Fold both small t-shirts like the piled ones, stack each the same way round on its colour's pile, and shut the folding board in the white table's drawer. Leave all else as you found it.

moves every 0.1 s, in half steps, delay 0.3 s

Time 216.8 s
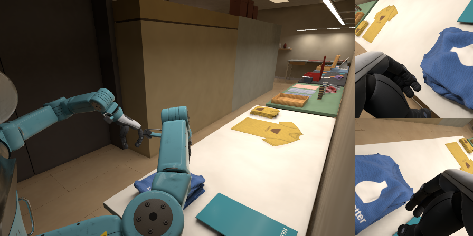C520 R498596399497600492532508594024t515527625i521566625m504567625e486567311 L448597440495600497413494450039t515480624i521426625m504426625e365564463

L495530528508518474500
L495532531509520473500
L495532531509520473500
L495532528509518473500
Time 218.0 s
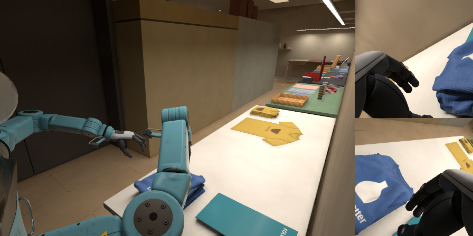C520 R498596399497600492532508594024t515527625i521566625m504567625e486567311 L448615458549587505414550491050t515486624i521420625m504420625e332577462

L537534519498522473500
L540532516498522473500e547542501
L540528516498520473500e551550496
L534530514498520473500e554546493
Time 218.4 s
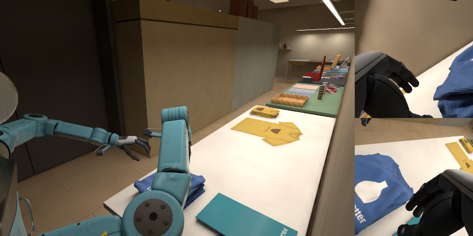C520 R498596399497600492532508594024t515527625i521566625m504567625e486567311 L456623462565576495424565503050t515486624i521420625m504420625e338582462

L530524512498520473500
L530528509500514480500
L533534506498508490500
L530532501499502496500
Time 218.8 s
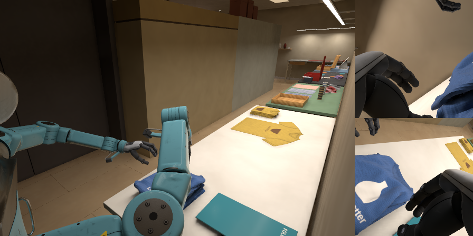C520 R498596399497600492532508594024t515527625i521566625m504567625e486567311 L464628465577561483440579512050t515486624i521420625m504420625e350592461

L523526497
L514518497
L510512498
hold
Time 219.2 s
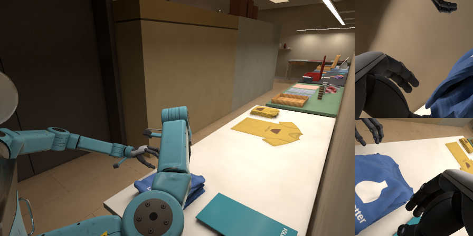C520 R498596399497600492532508594024t515527625i521566625m504567625e486567311 L470634465579557480444582514050t515486624i521420625m504420625e359598458

hold
hold
L500502497
L501502493
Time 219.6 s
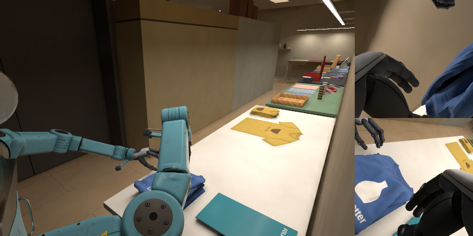C520 R498596399497600492532508594024t515527625i521566625m504567625e486567311 L471636465579557480444582514050t515486624i521420625m504420625e361599458

L503502489
L504500487
L507500484
L508496483
L508490483
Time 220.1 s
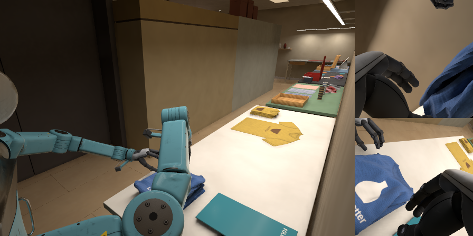C520 R498596399497600492532508594024t515527625i521566625m504567625e486567311 L471636463579557480444582514050t515486624i521420625m504420625e360599457

L508484489
L510482490
L511486488
L514490486
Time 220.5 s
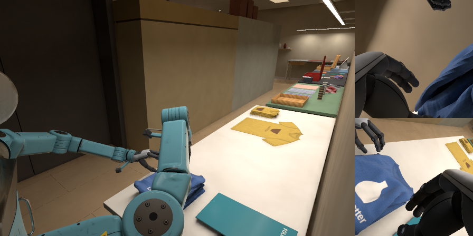C520 R498596399497600492532508594024t515527625i521566625m504567625e486567311 L473635460579557480444582514050t515486624i521420625m504420625e360599458

L515494487
L517496486
L518500487
L518500487
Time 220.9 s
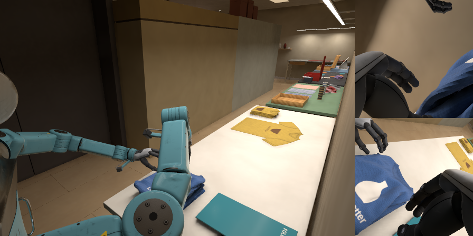C520 R498596399497600492532508594024t515527625i521566625m504567625e486567311 L476632457579557480444582514050t515486624i521420625m504420625e361599457

L517498486
L517498486t501500501
L517500486
L517500486t501499501
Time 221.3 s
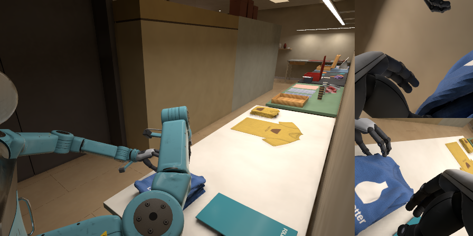C520 R498596399497600492532508594024t515527625i521566625m504567625e486567311 L479632454579557480444582514051t514486624i521420625m504420625e364600457

L514500488
L510500493
L507500496t502500500
L506500497
